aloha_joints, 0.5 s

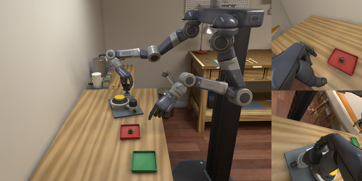R joints 18 59 -33 34 55 -115 -132, 522 -224 123, 0 1 -100, -74 68 1, 43, tips 14 17 124, 24 75 125, 7 75 126, -10 43 56, -22 42 51. L joints -33 -19 37 123 0 -63 58, 420 252 143, 34 -33 -88, -70 -71 0, 47, tips 16 -4 124, 16 -89 126, 6 -43 74, -10 -40 65, -21 -39 59. Torso joints 729. Base. Camera 630 1219 692, -11 -92 -39, -99 13 -3
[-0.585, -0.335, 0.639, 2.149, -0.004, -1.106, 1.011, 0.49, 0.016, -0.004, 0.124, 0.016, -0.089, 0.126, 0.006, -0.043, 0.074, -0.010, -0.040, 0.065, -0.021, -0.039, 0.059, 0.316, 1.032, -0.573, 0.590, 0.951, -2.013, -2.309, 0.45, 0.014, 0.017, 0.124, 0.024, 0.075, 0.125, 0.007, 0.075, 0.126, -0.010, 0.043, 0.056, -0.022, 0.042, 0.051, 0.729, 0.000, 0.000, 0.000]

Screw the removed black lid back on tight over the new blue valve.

[-0.585, -0.333, 0.640, 2.150, -0.003, -1.108, 1.009, 0.49, 0.015, -0.004, 0.125, 0.016, -0.089, 0.126, 0.006, -0.044, 0.074, -0.010, -0.040, 0.066, -0.021, -0.039, 0.058, 0.301, 1.020, -0.581, 0.513, 0.935, -1.946, -2.364, 0.29, 0.017, 0.049, 0.115, 0.022, 0.058, 0.121, 0.006, 0.059, 0.120, -0.010, 0.043, 0.056, -0.021, 0.042, 0.051, 0.729, 0.000, 0.000, 0.000]
